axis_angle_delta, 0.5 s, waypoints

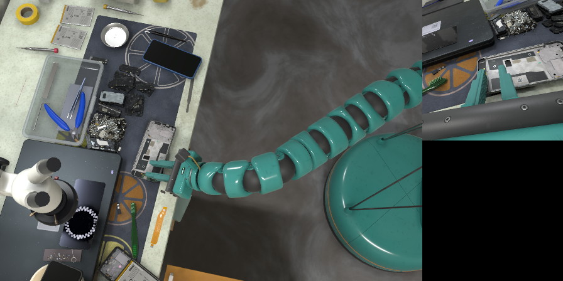R 867 244 771, 88 -7 -46, -8 -100 0, 21. Camera 670 532 1913, 6 -33 -94, -98 -20 1

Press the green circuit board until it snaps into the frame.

position: 0.0 0.1 -0.5; rotation: -0.36 0.91 0.22 0.3
